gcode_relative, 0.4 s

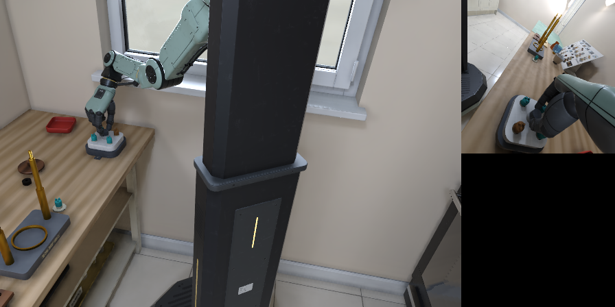R 561 250 85, 0 0 -100, -65 76 0, 12, tips 18 35 149, 21 77 151, 8 54 75, -14 52 68. Base. Camera -738 393 841, 73 -39 -56, -43 -90 8

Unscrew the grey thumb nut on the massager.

G91 G1 X0.9 Y-0.2 Z1.2 A0.0 B-0.1 C-33.7 S16.9
M100 (thumb) -0.2 -4.1 0.1
M100 (index) -1.1 5.1 0.2
